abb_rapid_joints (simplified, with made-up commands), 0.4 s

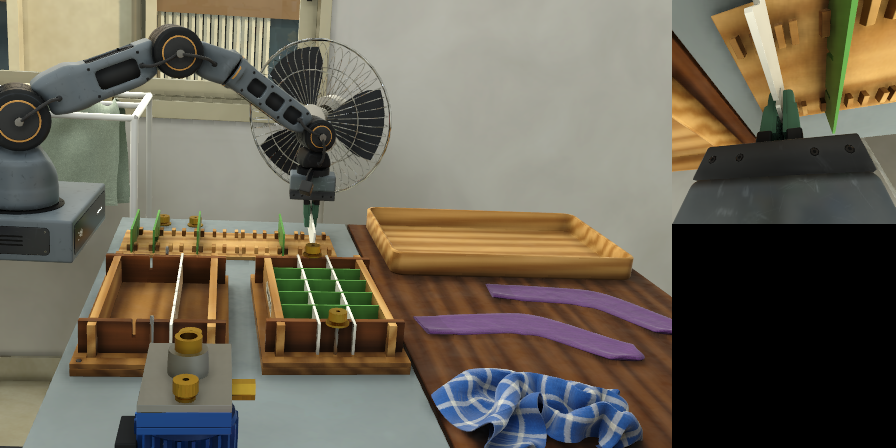R joints -18 59 65 0 55 107, 617 179 67, 0 0 -100, -100 -2 0, 3. Torso joints 502. Base. Camera 534 -1605 563, 8 96 -27, 100 -6 7
MoveAbsJ [-17.8,59.2,65.3,0.0,55.5,106.8], v10, fine, tool0;
g_MoveTo 3.5;
Set_torso [502.4];
Set_base [0.0,0.0,0.0];

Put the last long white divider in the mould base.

MoveAbsJ [-16.0,48.0,73.0,0.0,59.1,105.0], v200, fine, tool0;
g_MoveTo 0.4;
Set_base [0.1,0.0,0.0];
